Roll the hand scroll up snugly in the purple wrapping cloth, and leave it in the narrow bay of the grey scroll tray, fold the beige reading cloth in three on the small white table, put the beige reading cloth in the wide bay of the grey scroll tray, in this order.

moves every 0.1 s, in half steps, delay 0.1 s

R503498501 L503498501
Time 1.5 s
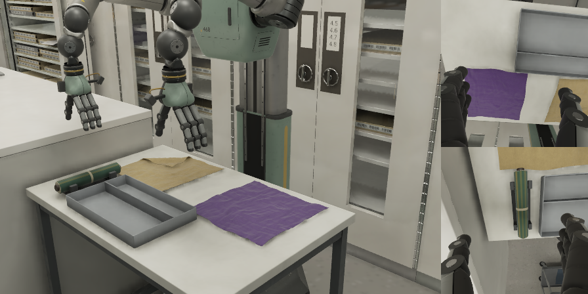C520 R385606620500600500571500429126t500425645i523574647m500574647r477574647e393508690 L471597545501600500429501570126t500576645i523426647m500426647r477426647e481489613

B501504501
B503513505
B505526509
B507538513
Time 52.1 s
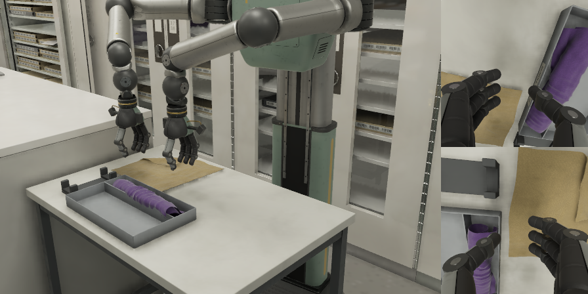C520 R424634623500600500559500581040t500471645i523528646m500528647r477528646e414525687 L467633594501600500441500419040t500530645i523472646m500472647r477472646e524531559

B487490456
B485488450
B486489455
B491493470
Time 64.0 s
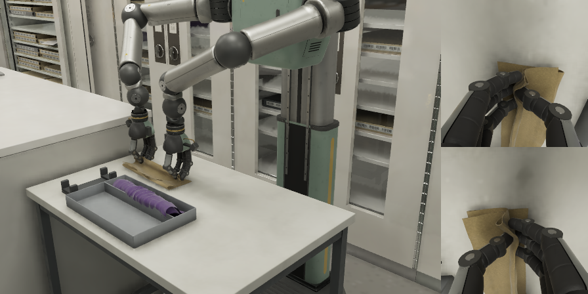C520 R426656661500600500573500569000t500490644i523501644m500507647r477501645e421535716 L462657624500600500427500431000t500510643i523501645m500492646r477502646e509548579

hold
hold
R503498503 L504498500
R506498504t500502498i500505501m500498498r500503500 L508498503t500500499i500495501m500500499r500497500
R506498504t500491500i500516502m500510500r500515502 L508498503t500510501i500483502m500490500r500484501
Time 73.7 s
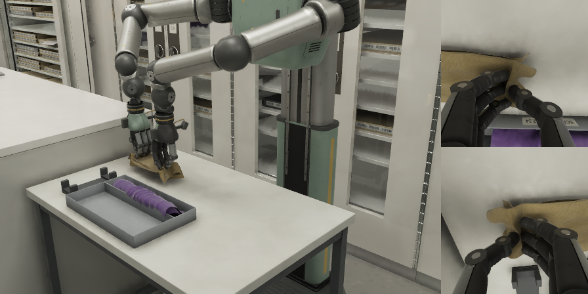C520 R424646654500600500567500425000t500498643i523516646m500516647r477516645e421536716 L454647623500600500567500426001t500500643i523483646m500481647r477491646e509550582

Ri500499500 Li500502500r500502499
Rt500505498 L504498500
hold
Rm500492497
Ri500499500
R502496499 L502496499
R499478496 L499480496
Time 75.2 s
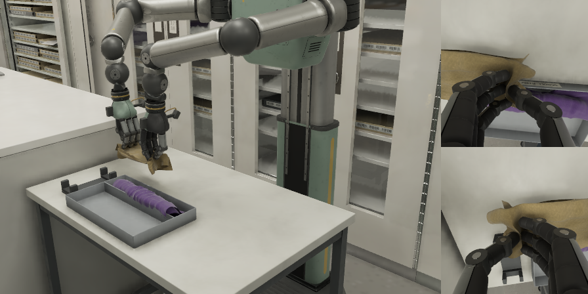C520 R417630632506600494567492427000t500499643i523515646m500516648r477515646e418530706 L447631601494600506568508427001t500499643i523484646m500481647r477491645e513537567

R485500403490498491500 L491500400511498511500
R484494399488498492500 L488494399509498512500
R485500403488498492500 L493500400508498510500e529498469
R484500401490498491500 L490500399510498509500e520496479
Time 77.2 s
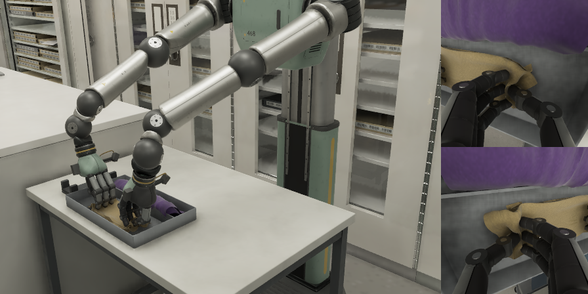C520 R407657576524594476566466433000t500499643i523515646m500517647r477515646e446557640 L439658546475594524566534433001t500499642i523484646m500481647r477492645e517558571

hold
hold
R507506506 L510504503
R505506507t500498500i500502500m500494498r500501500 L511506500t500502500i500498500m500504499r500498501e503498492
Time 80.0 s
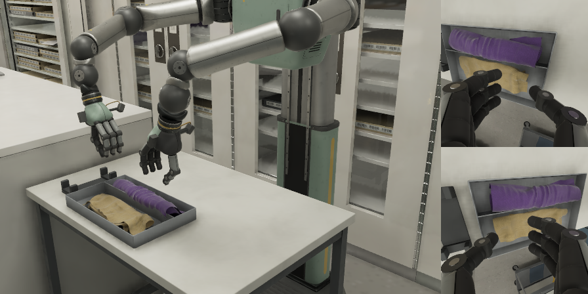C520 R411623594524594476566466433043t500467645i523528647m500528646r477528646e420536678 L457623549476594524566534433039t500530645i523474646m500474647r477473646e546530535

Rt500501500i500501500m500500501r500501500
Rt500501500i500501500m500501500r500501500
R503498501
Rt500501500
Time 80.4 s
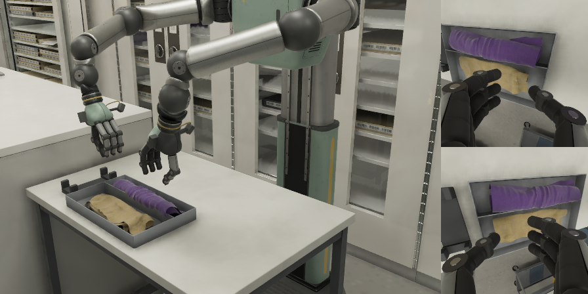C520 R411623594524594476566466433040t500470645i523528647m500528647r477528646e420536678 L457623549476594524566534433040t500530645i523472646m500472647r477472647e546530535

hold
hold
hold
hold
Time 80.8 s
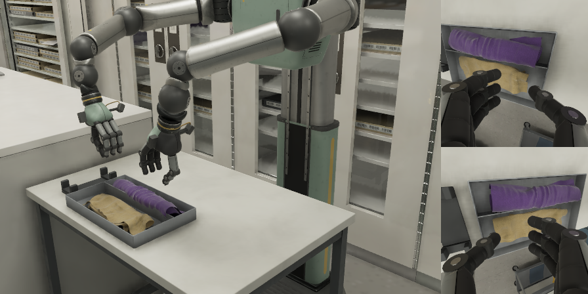C520 R411623594524594476566466433040t500470645i523528647m500528647r477528646e420536678 L457624549476594524566534433040t500530645i523472646m500472647r477472647e546530535

hold
hold
hold
hold
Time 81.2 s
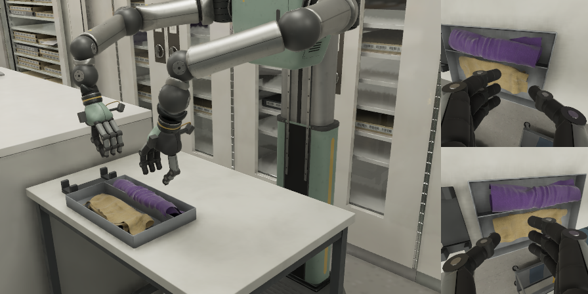C520 R411623594524594476566466433040t500470645i523528647m500528647r477528646e420536678 L457624549476594524566534433040t500530645i523472646m500472647r477472647e546530535

hold
hold
hold
hold
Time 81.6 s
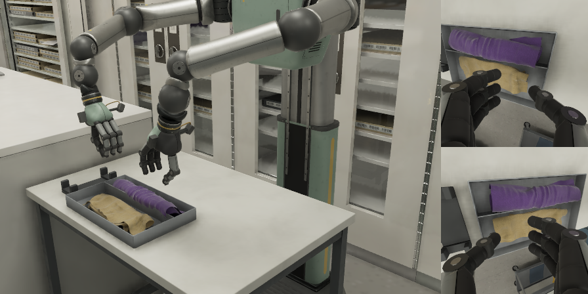C520 R411623594524594476566466433040t500470645i523528647m500528647r477528646e420536678 L457624549476594524566534433040t500530645i523472646m500472647r477472647e546530535

done
